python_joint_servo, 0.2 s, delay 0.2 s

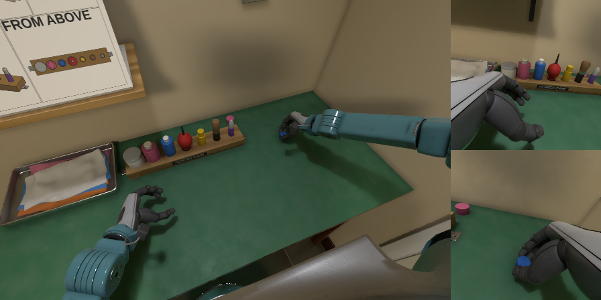R joints 52 62 -79 80 32 -21 88, 550 -405 780, 19 34 -92, 90 -43 3, 19, tips 15 30 124, 21 62 125, 4 65 125. L joints -8 12 -25 120 2 -44 64, 408 50 834, 24 -70 -67, -95 -32 0, 52, tips 15 -14 124, 21 -81 126, 4 -80 125. Torso joints 318. Base. Head -20 53. Camera 134 -26 1366, 57 -21 -80, -34 -94 0
right.servo_j([0.908, 1.081, -1.379, 1.390, 0.564, -0.362, 1.530])
right.gripper.move(0.019)
right.move_thumb(0.015, 0.030, 0.124)
right.move_index(0.021, 0.062, 0.125)
right.move_middle(0.004, 0.065, 0.125)
left.servo_j([-0.138, 0.206, -0.432, 2.100, 0.031, -0.774, 1.123])
left.gripper.move(0.052)
left.move_thumb(0.015, -0.014, 0.124)
left.move_index(0.021, -0.081, 0.126)
left.move_middle(0.004, -0.080, 0.125)
torso.move(0.318)
base.move(0.000, 0.000, 0.000)
head.move(-0.351, 0.920)

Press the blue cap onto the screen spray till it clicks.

right.servo_j([0.907, 1.088, -1.376, 1.403, 0.562, -0.368, 1.533])
right.gripper.move(0.004)
right.move_thumb(0.015, 0.039, 0.122)
right.move_index(0.021, 0.057, 0.124)
right.move_middle(0.004, 0.060, 0.123)
left.move_thumb(0.015, -0.013, 0.124)
